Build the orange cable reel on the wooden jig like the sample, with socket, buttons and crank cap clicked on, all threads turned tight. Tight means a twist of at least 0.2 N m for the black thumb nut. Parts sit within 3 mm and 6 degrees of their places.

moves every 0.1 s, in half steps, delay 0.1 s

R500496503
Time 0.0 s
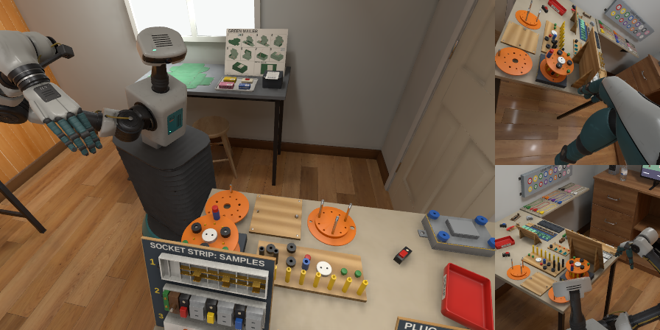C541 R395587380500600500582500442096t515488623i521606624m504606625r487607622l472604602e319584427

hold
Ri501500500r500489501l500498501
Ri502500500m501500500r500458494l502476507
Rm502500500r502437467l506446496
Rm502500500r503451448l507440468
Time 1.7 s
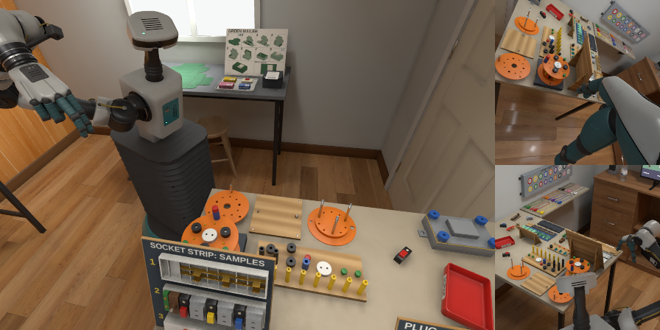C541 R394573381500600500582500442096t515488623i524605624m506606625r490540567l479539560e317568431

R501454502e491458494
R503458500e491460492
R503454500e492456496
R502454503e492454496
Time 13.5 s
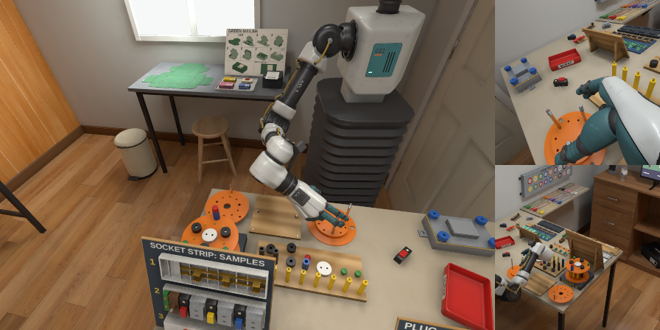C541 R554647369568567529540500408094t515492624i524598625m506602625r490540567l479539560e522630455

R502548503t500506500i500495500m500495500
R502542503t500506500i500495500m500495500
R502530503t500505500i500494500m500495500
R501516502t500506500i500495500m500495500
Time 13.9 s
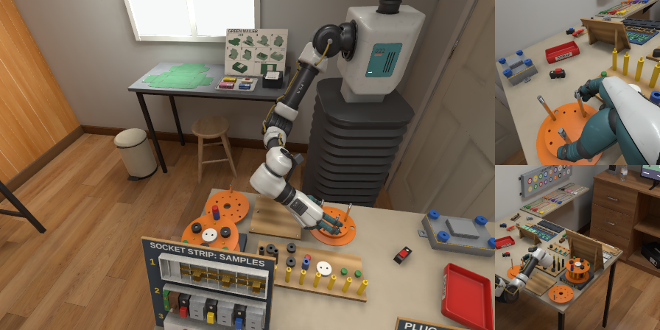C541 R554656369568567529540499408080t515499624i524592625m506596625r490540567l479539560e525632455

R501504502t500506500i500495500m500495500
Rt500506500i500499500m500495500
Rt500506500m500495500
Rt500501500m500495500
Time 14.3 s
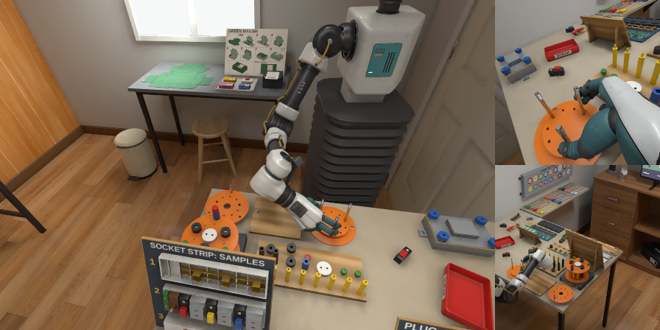C541 R554657369568567529539499408072t515504624i524590625m506590625r490540567l479539560e526632455

Rt500506500i500496500m500498500r500500499
Rt501517500i499490500m500493499r500500497l500500498
Rt501529498i499485500m500488499
Rt502531497i499485500m500486498r500500497l501500497
Rt502532496i499484499m500485498r500500497
Rr500500497l501501497
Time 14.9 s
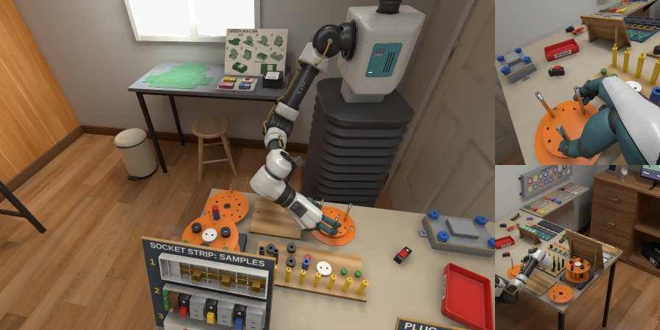C541 R554657369568567529539499408068t515506625i524587625m506589625r490540563l479539557e526632455

Rr500500497
R503494500r500500497l500500498
R503478500r500501497l500500498
R500460503
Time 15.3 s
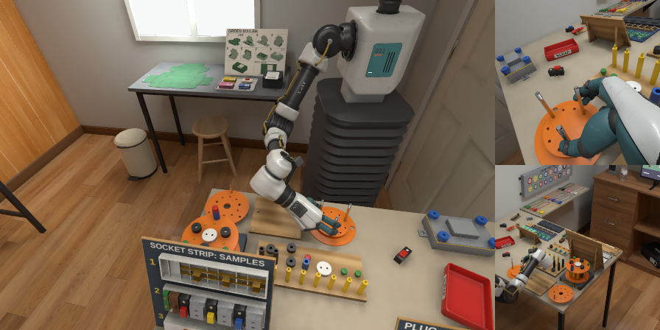C541 R554656369568567529539499408067t514506625i524587625m506589625r490540559l479539554e525632455

R480444507
R460442513r500501498l500501498
R438450517
R424464522
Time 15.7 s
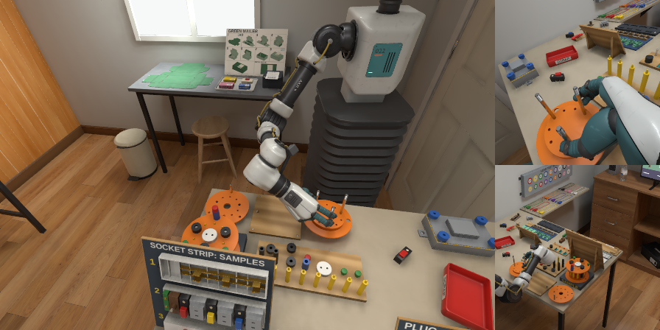C541 R546646371568567529540499408067t514506625i525587625m505589625r490541557l479540552e515626457

R417480523i498485499r499501499l500501499
R417492523502498499500
R418502524
R421512525
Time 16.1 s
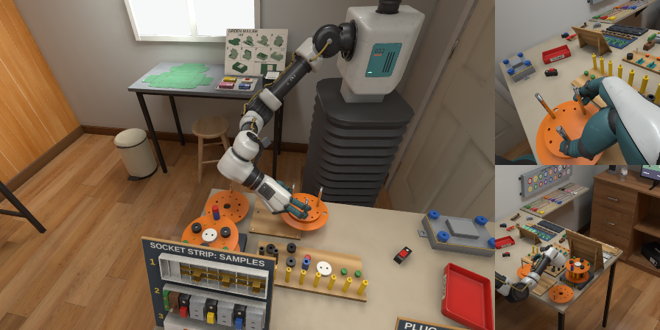C541 R528644375568567530540500408067t514506625i524587625m505589625r490542556l478541551e505617460

R427518523
R436518518500498500500
R454518515
R473516511t504531495r500501500
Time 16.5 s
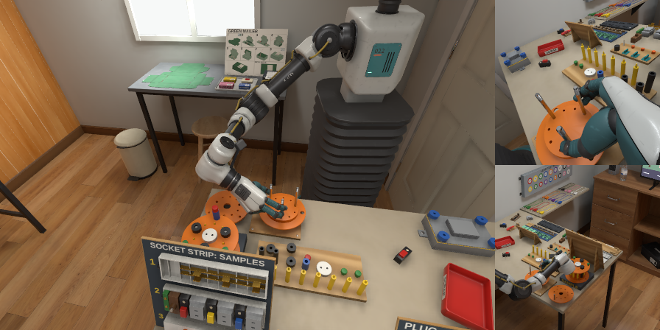C541 R514649379568567530541499409067t514506625i524587625m505589625r490542556l478541551e502613459

R489508506
hold
hold
hold
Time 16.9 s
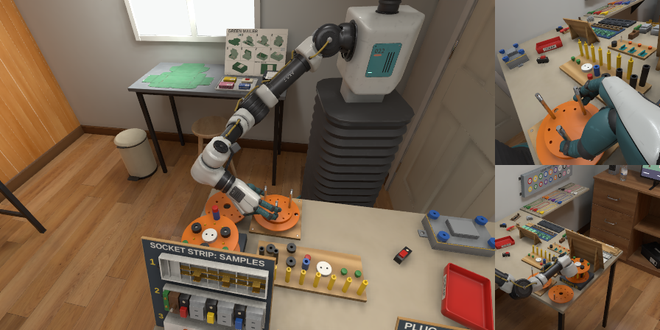C541 R512651379568567530541500409067t515506624i524587625m505589625r490543556l478541551e503613458

R504498502502500496500
R505500504502500493500
hold
R504496502502500499500
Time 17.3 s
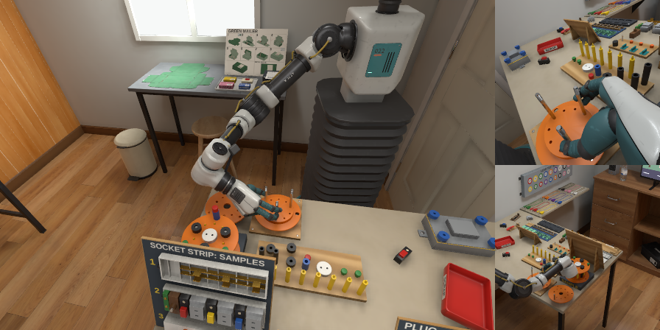C541 R513651380570564531541499409067t515506624i524587625m505589625r490543556l478541551e503613457

R504498502
R501502502
R501506502
R501506502
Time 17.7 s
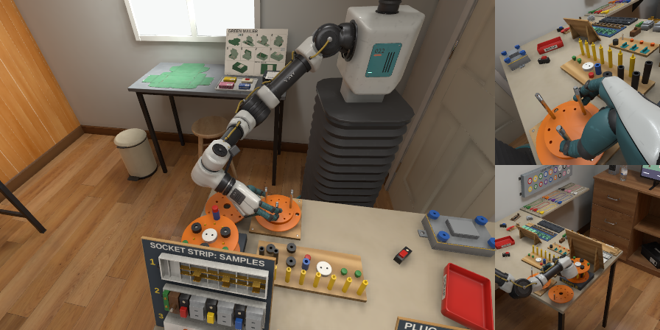C541 R513653379570564531541500409067t515506624i524587625m505589625r490543556l478541551e504614456

R502506503
R502506503
Rt504531496i497485499
hold
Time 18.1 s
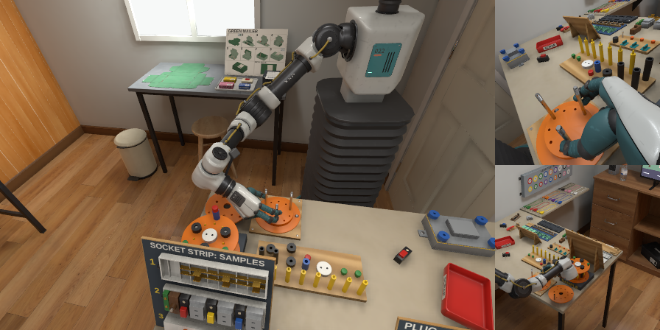C541 R513655380570564531541500409067t515506624i524587625m505589625r490543556l478541551e505615456

hold
Rt502516500i499492500m501493500
Rt499500500i501500500m501500500
Rt500498500i501502500m500502500
Rt500497500i500504500m500504500
Rt500490499i500510500m500510500r500499502l500499501
Rt500490500i499511500m500512500r500497503l501498505
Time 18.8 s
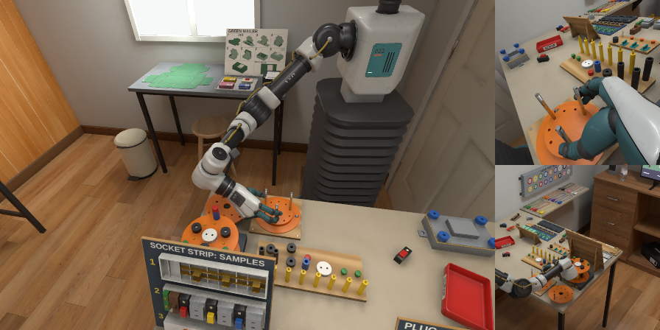C541 R513655380570564531541500409079t515500624i524593625m505595625r490542556l478541551e505615456

Rt500494500i500506500m501505500r500498506l500499504
R503492500t500500501m501499500r500499504l500499503
R503480500i500499500r500500503l501499504e502482499
R503462500r500500502l501499504e503466498
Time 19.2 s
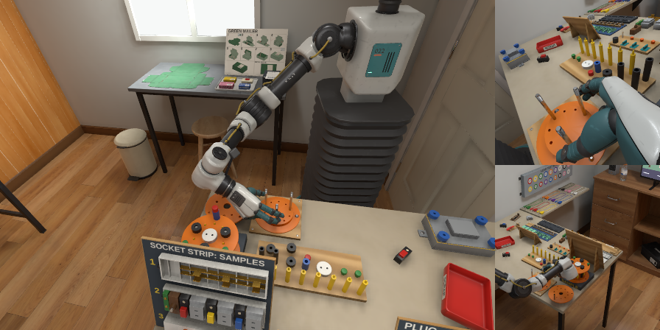C541 R513653379570564531541500409090t515494625i524599625m506599625r490540562l478539556e505614456

R502452503498500501500r500500502e503454498
R504454505r500500502e505454496
R502464503r500500502l500500501e507458492
Rr500500502e507476492
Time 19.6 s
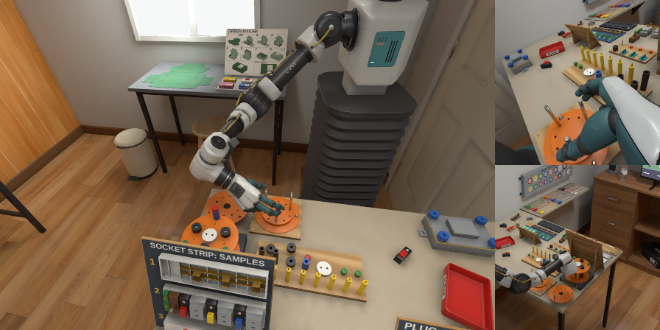C541 R512644380570565531541500409089t515495625i524599625m506599625r490540565l479539559e505604456

R504496502
hold
hold
hold
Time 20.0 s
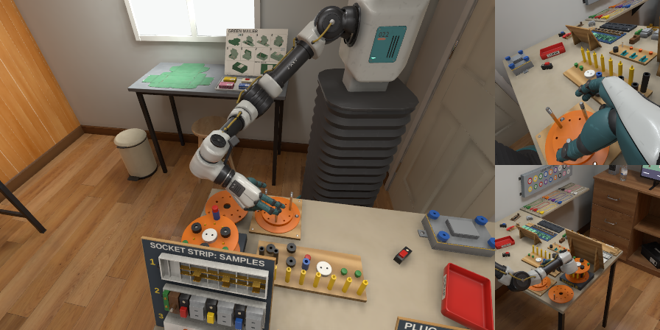C541 R513644380570564531541500409089t515495625i524599625m506599625r490540566l478539560e506604455

R503476498i500497500m500497500
R503458490t500510499i500487500m500488500
R503450478496498511500i500487500m500488500
R503454465492498519500t500509499i500488500m500488500
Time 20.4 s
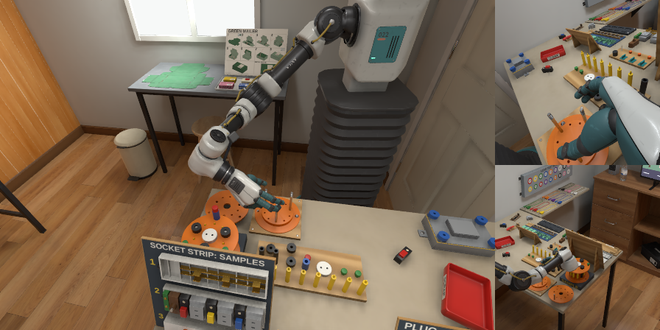C541 R513638377568567531541500409070t515503625i524587625m506589625r490540566l478539560e505602455

R503460458488496524500t500511500i500488500m500488500
R506468455487496525500t500513500i500488500m500488500
R507476452487496525500t500512500i500488500m500488500
R505484451487496525500t500510500i500490500m500488500
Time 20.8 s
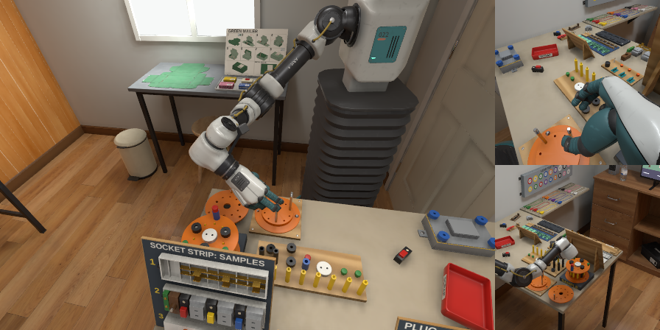C541 R513632367554580525544499410042t515516624i524573625m506574625r490540566l478539560e508602448

R505494451486494528500t500510500i500495500m500495500
R507504452485494529500t500506500i500499500
R506514455485496529500t501510498i499493499m500494498r500500499l501501499
R506520458485496529500t500503500i500498500m500498500r500501500l501500500
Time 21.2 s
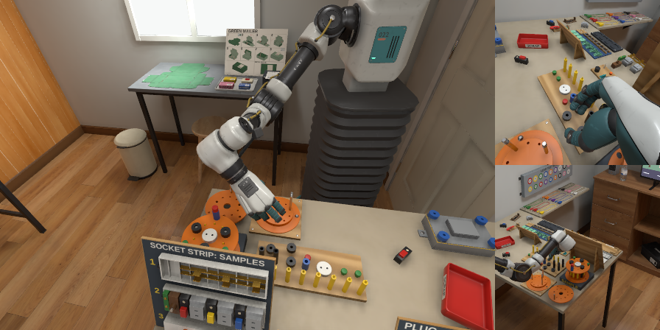C541 R513634356535592517547498412025t515526624i524566625m506567625r490540566l479539559e515603439

R507528462486496528500t501511498i499495499m500495499r500500499l500500499
R506532465486496528500t502523492i499489496m499490496r500500497l500500498
R506534468486496528500t500497501i500502501m500501501r500500501l500500501
R506532468485494529500t499489503i501506502
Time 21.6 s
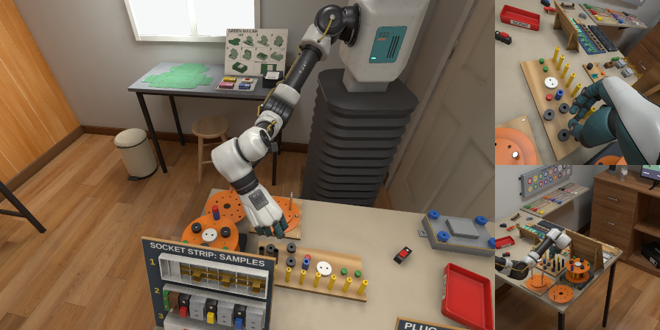C541 R513642347516598508550499414002t516542620i523558623m506559623r490540564l479539558e523607435

R507530472485494526500r500500502
R505524476489496521500
R503520480492498513500m500501500
R504514485
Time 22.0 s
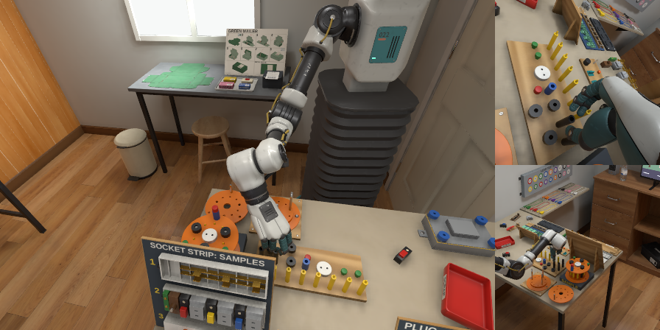C541 R513648341501600500553500415023t515528624i524565626m506565625r490540566l479539560e529609433

R502506493
R503500498
hold
hold
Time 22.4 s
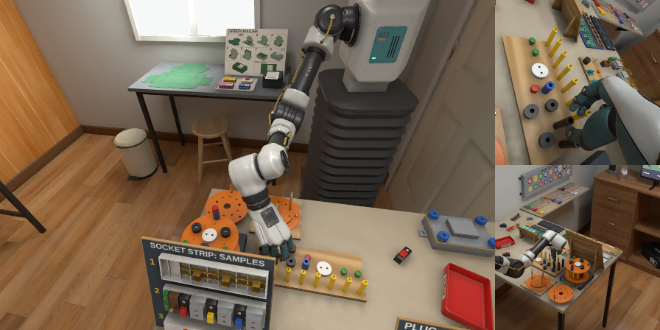C541 R513649340500600500553500415023t515528624i524565626m506566625r490540566l479539560e530609431

R502496503
hold
R502496503
R502496503
hold
R502496503
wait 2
R501506502501500502500
R501516502
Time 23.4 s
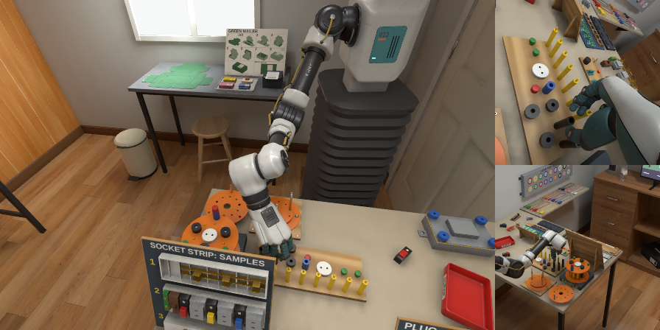C541 R513650340500600500553500415023t515528624i524565626m506566625r490540566l479539560e530609432

R501520502
R501516502
R502508503
hold
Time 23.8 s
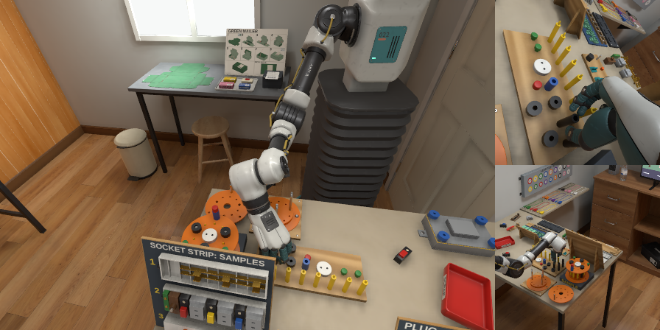C541 R513654340500600500553500415023t515528624i524565626m506566625r490540566l479539560e531609431

hold
hold
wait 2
R500494500
hold
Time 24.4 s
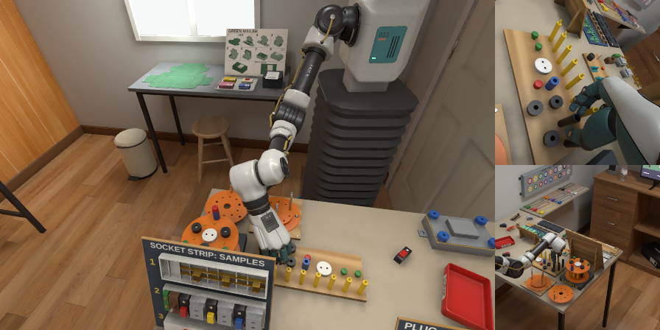C541 R513654340500600500553500415023t515528624i524565626m506566625r490540566l479539560e531609431

R503496500
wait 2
Rt500505500i500494500m500495500
R502498503
Rt500505500i500494500m500495500
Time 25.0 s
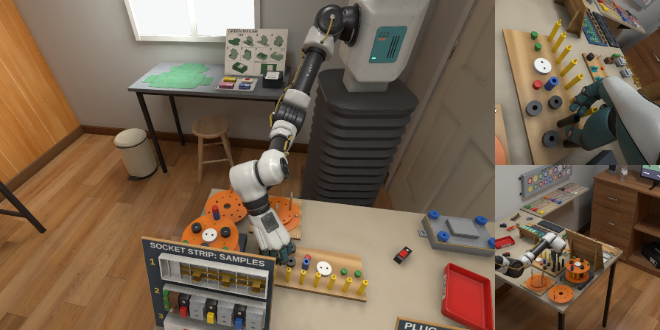C541 R513654340500600500553500415018t515530624i524562626m506563625r490540566l479539560e531609431

Rt500505500i500494500m500495500
R501496502t500504500i500494500m500495500
Rt500500499i500493500m500494500
Rt501504499i499497499m500499499l500500499
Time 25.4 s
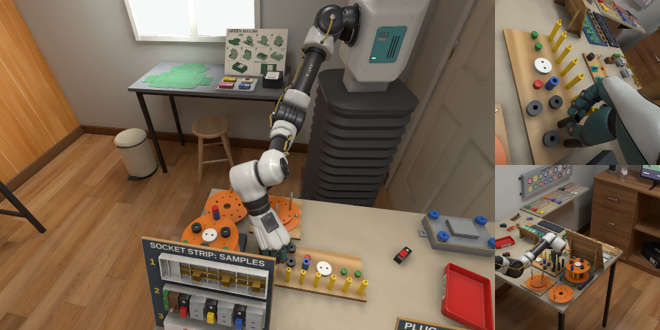C541 R513654340500600500553500415009t515533625i524556626m506558626r490540566l479539560e531609431

Rt501509497i499497498m500498498r500500498l500500498
Rt501512497m500498498r500500497l501500497
Rt501509498r500500497
Rt501507498r500500497l501501497
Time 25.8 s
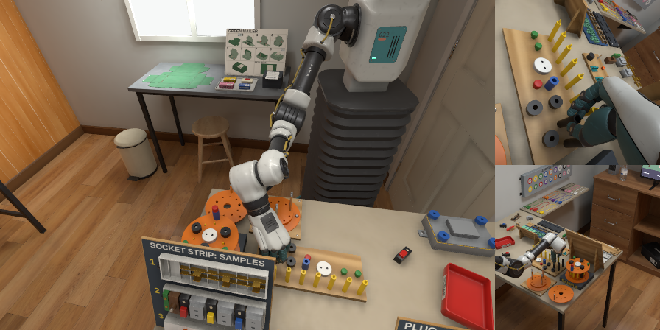C541 R513654340500600500553500415007t515535624i524556626m507558625r490540564l479539558e531609431

Ri499496498r500500497
R504492502m499496498r500500497l500500498
R502478503t501507498r500500497l500500498
R502460506l500500498
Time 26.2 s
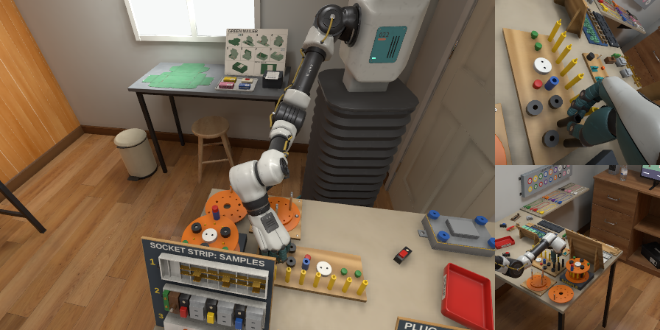C541 R513654340500600500553500415007t515535624i524556625m506558625r490540560l479540555e531609431

R504438515t501508498r500501498l500501498
R507424530i499496499r500501498
R507416550l500501499
R508418567
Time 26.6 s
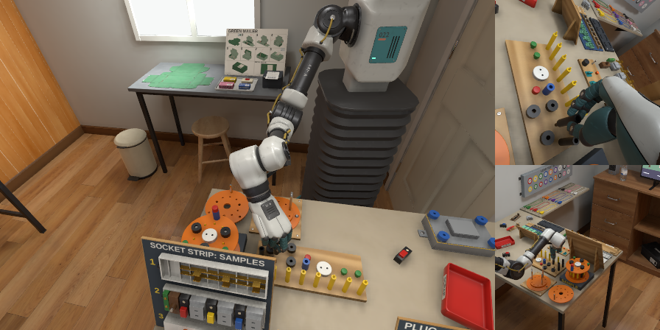C541 R513641344499600500553500415007t515535624i524556625m506558625r490541558l479541552e526610437

R509424578r499501499l500501499
R513434586
R513454590
R513476590r500501499
